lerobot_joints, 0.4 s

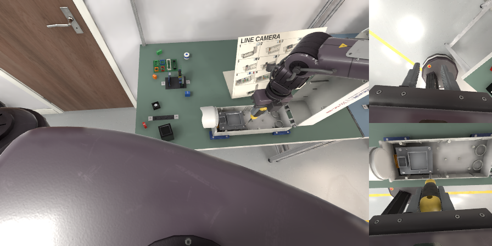R joints 107 28 -129 98 -58 11 -49, 483 -149 1053, -1 0 -100, 46 -89 0, 31. L joints 68 136 -102 121 -59 0 -47, 108 539 1054, -1 0 -100, 87 -50 0, 44. Torso joints 913. Base. Head 20 66. Camera 110 22 1601, 38 14 -91, 34 -94 0
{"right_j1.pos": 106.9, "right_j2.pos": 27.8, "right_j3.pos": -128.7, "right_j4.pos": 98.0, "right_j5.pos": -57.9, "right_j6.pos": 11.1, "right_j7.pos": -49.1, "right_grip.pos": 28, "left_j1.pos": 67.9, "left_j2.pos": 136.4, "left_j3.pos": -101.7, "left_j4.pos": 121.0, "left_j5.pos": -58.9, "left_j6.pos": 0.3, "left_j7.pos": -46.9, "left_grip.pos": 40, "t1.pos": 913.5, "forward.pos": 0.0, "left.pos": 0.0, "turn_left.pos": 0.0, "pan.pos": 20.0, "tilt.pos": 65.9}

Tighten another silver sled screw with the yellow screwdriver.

{"right_j1.pos": 106.8, "right_j2.pos": 28.1, "right_j3.pos": -128.1, "right_j4.pos": 98.0, "right_j5.pos": -58.5, "right_j6.pos": 10.6, "right_j7.pos": -101.3, "right_grip.pos": 0, "left_j1.pos": 67.9, "left_j2.pos": 136.5, "left_j3.pos": -101.4, "left_j4.pos": 121.1, "left_j5.pos": -59.1, "left_j6.pos": 0.5, "left_j7.pos": -46.9, "left_grip.pos": 40, "t1.pos": 912.2, "forward.pos": 0.1, "left.pos": -0.1, "turn_left.pos": 0.0, "pan.pos": 19.9, "tilt.pos": 65.9}
